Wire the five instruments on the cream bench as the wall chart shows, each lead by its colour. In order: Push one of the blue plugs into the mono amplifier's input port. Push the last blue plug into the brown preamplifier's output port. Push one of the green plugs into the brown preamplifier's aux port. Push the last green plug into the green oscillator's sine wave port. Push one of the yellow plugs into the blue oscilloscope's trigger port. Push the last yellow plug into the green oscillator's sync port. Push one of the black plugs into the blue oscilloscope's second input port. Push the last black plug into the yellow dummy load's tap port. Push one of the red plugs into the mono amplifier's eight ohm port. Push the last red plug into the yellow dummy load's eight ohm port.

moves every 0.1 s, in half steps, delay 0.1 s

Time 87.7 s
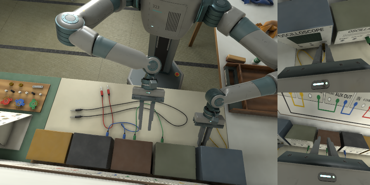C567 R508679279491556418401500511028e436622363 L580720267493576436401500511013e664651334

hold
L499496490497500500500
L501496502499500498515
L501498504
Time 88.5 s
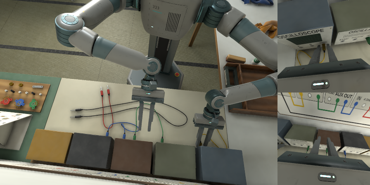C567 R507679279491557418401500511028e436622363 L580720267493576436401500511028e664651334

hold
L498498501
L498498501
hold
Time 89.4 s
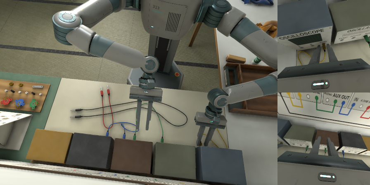C567 R502676280491557418401500511028e428619368 L580717268487577438402500521028e670649339

R397432534e420464575 L509452529510562496500e553468552
R420446527 L510458526509560495500
R453470517 L510466523507558496500
L511470519506556495500
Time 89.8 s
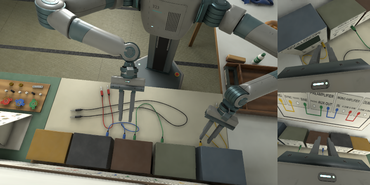C567 R485665286492557418401500511028e415614380 L582709273468581451417501555028e678644348

R494496502501502502500 L513470518506556495500
L513472521505556496500
R498498504 L514474522505556496500
L514476522503558495500
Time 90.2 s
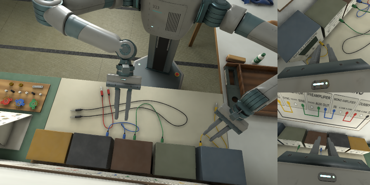C567 R484664286491558419401500511028e416614380 L585705276456584467440500580028e681643352

L517478522502560493500
L520480523500564494500
L523482523500568497500e487494485
L524482524502572499500
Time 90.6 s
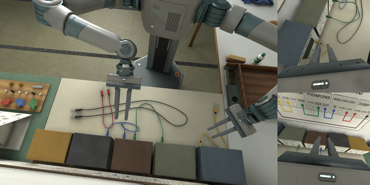C567 R484664286490558419401500511028e415614380 L588701280450586486474500597028e681643351

L525482526500574500500
L525482529500576500500
L525484529498576501500
L525486529500576503500
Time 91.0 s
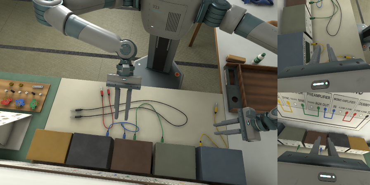C567 R484664286490558419401499511028e415614380 L593698284449585511520500598028e677643346

L525486529501576504500
L523488530504576505500e452494457
L525486531504574505500
L526486533505574503500
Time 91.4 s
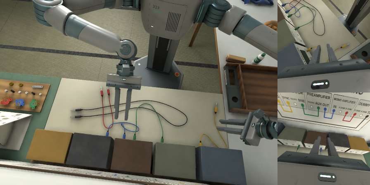C567 R484664286490558419401499511028e416614380 L598696289457584534563501578028e669642339

L527488535505574503500
L526490536508576503536
L527492537508576503500e447488461
L527496540510576502500e450466470
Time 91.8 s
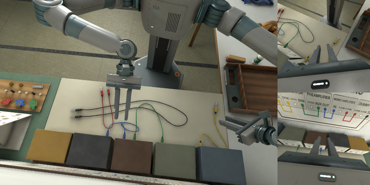C567 R484664286490558419401499511028e416614380 L603695295475581553591501541057e661642332

L528504542508574501500e455454476
L528512544507572499500e459452480
L523520538504564499500e463460482
L518528532504554499500
